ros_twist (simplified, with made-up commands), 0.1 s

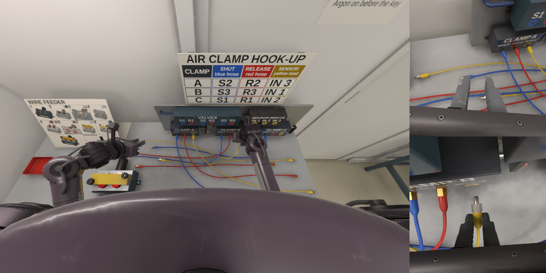R 493 -204 72, 28 -1 -96, -4 -100 0, 12. L 411 301 220, 63 -19 -76, -28 -96 1, 23. Base. Head 0 60. Camera 120 1 778, 50 0 -87, 0 -100 0

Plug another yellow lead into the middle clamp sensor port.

right_twist: {linear: {x: 0.021, y: 0.011, z: -0.023}, angular: {x: 0.00, y: -0.03, z: 0.06}}
right_gripper: {position: 0.000}
left_twist: {linear: {x: 0.000, y: 0.000, z: 0.000}, angular: {x: 0.00, y: 0.00, z: 0.00}}
left_gripper: {position: 0.023}
cmd_vel: {linear: {x: 0.000, y: 0.000}, angular: {z: 0.00}}
head: {pan: 0.00, tilt: 0.00}
